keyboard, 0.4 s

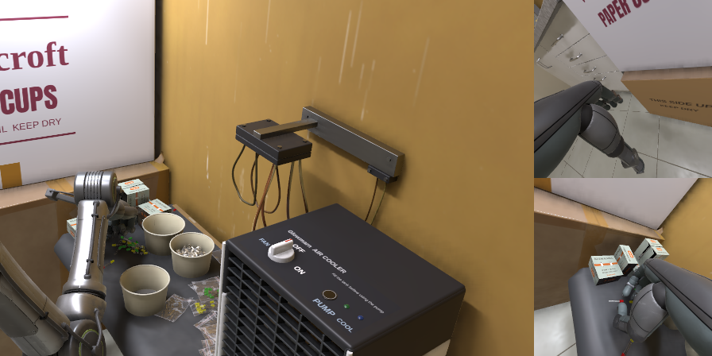R -305 802 1137, -9 100 1, 13 0 99, 6, tips 21 39 128, 21 73 130, 8 52 88, -12 48 79, -25 46 71. L -1049 623 1097, 0 100 0, -13 0 -99, 114, tips 18 13 147, 25 -124 148, 5 -125 149, -15 -125 145, -33 -123 122. Camera 807, 4 46 89, 100 -9 0

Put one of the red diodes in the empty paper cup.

R> a1 f6
